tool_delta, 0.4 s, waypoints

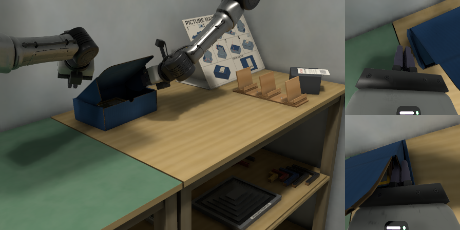R -97 377 1282, -66 42 62, 71 8 70, 2. L -304 327 1115, -34 72 60, 93 18 31, 5. Base. Camera 488, -1 37 93, 100 2 0

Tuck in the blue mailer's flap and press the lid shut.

R500499501500500500498 L541486533484483525495 B500500500
